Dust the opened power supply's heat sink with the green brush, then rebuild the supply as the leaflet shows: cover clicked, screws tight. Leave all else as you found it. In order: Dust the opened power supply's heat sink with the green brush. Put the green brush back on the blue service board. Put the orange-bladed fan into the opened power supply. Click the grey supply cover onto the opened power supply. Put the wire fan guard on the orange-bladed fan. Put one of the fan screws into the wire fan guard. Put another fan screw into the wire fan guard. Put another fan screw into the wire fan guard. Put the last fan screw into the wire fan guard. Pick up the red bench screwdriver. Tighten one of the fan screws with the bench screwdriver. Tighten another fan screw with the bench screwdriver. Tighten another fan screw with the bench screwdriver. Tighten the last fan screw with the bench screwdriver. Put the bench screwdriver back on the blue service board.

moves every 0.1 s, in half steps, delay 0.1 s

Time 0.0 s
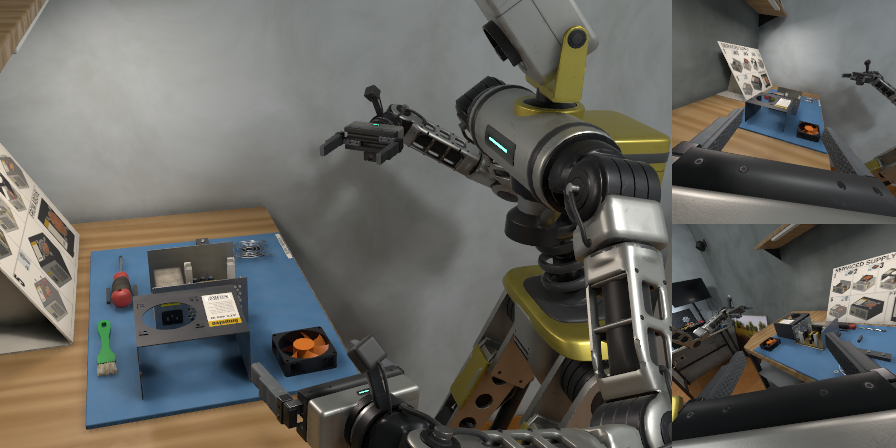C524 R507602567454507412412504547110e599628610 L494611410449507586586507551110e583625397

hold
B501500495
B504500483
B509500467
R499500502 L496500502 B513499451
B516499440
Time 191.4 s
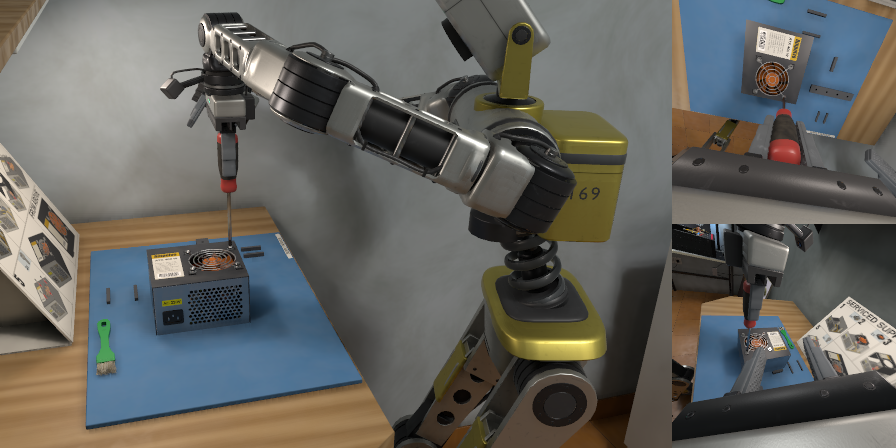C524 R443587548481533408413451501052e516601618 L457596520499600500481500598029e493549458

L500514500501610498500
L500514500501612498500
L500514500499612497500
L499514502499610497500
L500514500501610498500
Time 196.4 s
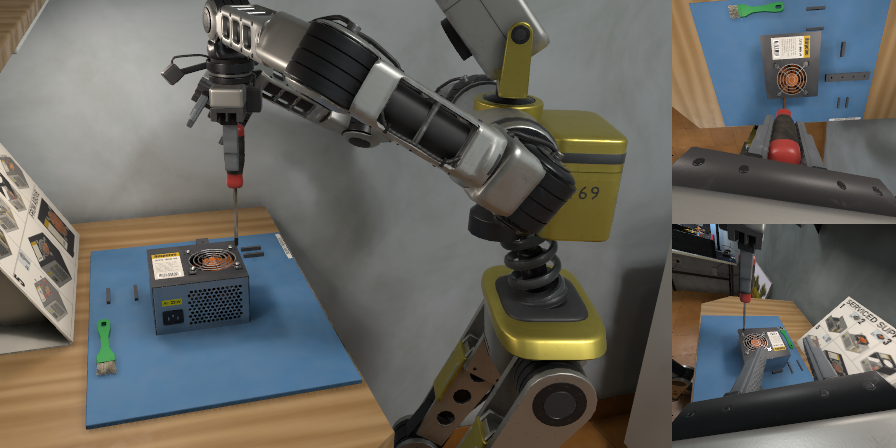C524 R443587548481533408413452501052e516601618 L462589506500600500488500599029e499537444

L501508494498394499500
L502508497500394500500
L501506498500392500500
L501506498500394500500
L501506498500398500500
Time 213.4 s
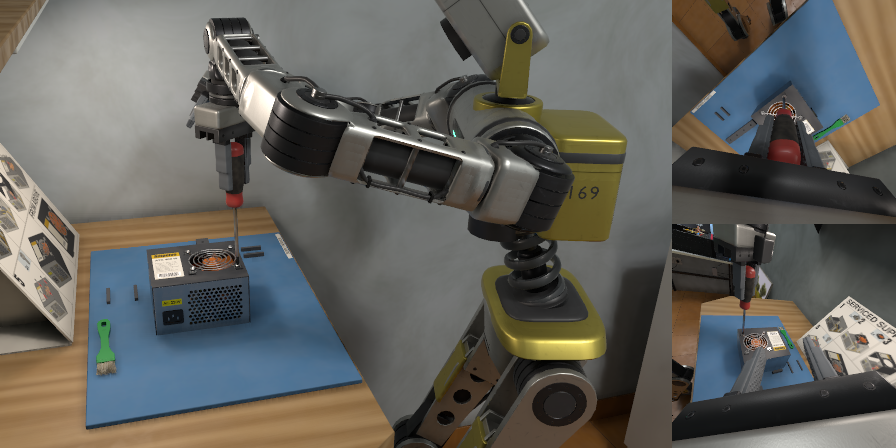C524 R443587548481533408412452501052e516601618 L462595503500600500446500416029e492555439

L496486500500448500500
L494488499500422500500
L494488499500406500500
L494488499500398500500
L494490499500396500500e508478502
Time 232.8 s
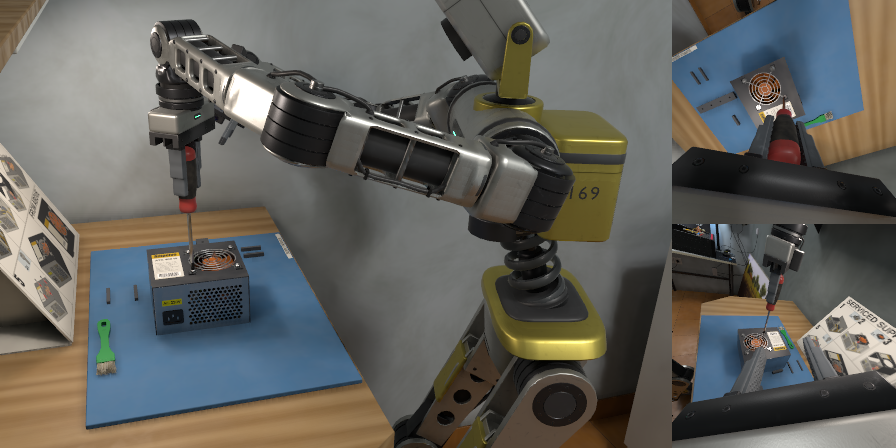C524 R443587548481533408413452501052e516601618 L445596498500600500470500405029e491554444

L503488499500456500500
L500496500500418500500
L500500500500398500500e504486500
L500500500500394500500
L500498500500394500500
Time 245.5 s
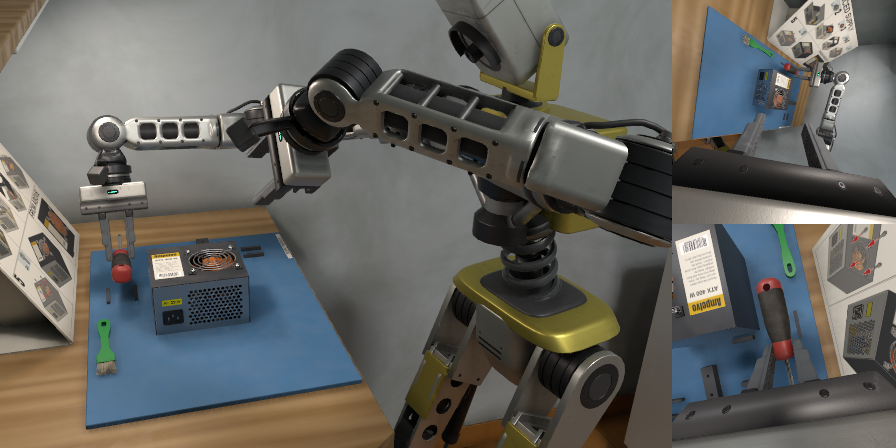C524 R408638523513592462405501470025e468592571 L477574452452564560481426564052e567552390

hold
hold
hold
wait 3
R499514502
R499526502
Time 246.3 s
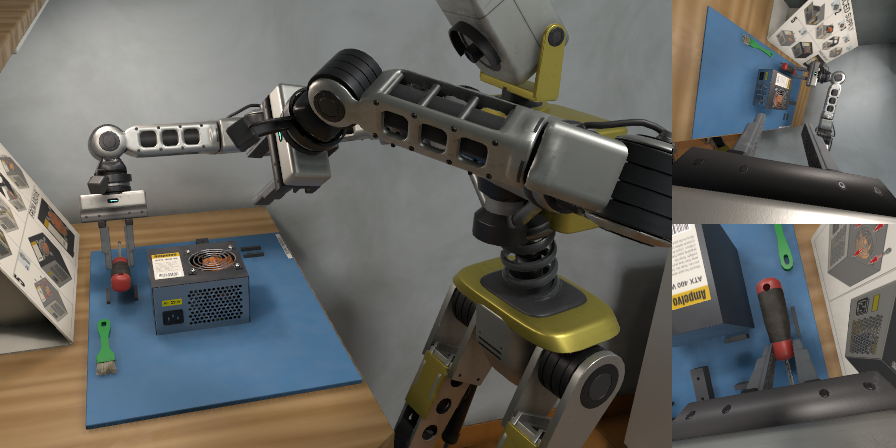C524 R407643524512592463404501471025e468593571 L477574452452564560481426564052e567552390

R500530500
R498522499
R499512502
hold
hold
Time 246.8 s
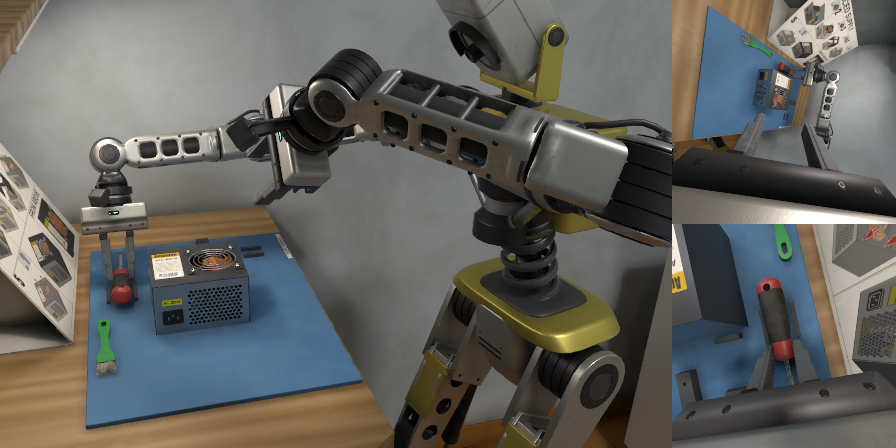C524 R407649524512592463404501471025e468595569 L477574452452564560481426564052e567552390

R500500500
hold
hold
R500500500500500500516
hold
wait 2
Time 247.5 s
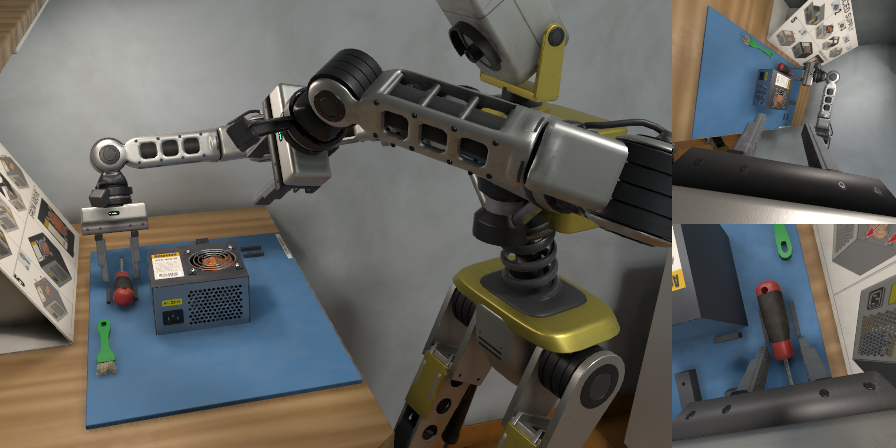C524 R407649524512592463404501471041e468595569 L477574452452564560481426564052e567552390

hold
hold
R500486500 L500500500500500500540
R500470500500500500523 L500500500500500500540
R499450506 L500500500500500500537
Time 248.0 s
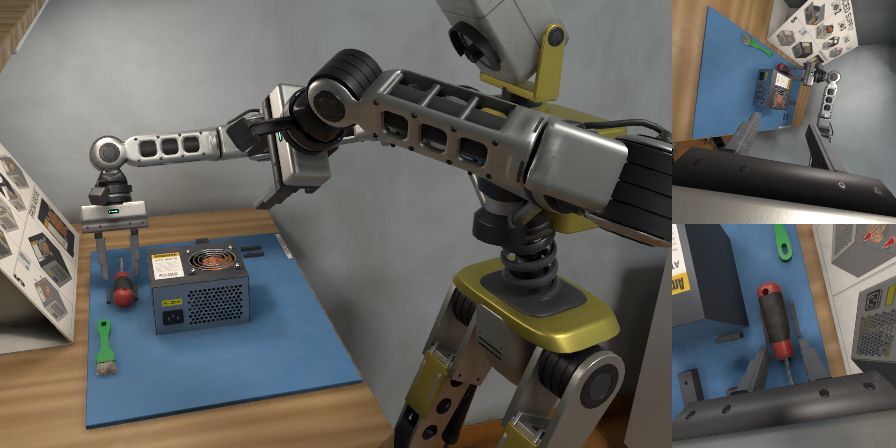C524 R407648524512592463404501471041e468595569 L477574452452564560481426564064e567552390

R496438514500500500540
R494430518500500500524
R494432518500500500517
R496444514
R497460510
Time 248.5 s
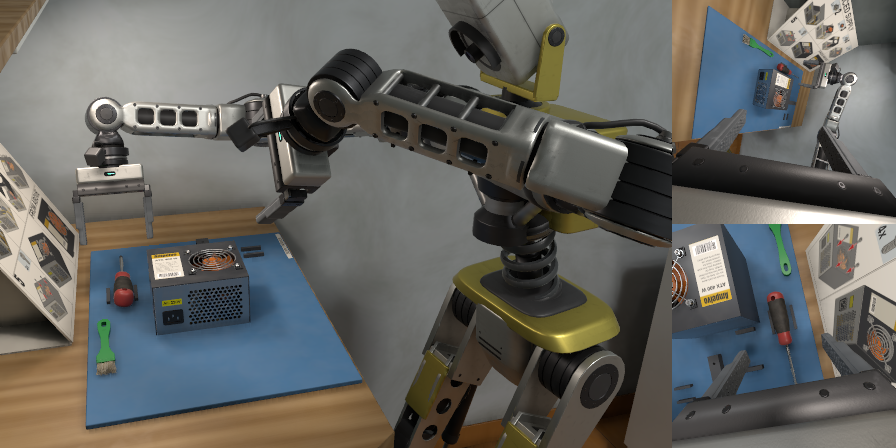C524 R406632527512592463404500471100e467589572 L477574452452564560481426564101e567552390

R497478505
hold
hold
hold
hold
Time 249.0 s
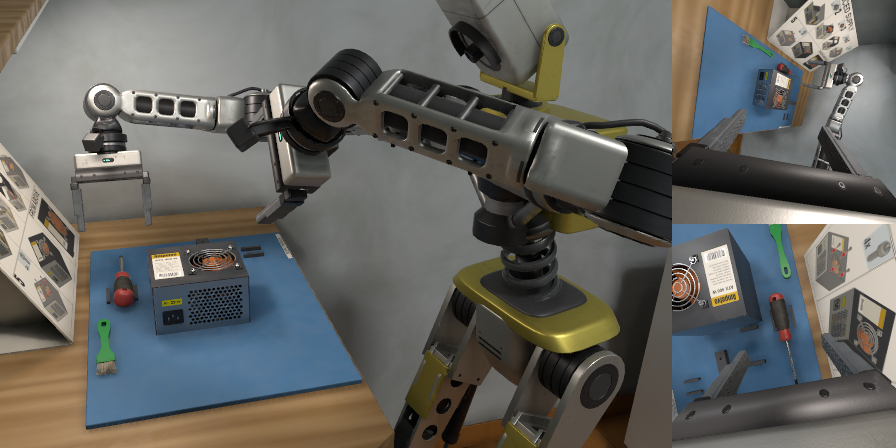C524 R405626529512592463404501471100e467586571 L477574452452564560481426564101e567552390

hold
hold
hold
hold
hold
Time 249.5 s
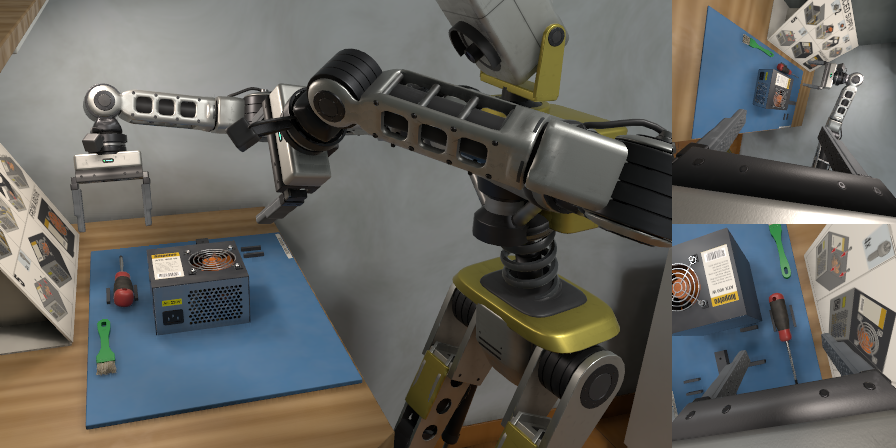C524 R405626528512592463404501471100e467586571 L477574452452564560481426564101e567552390

done
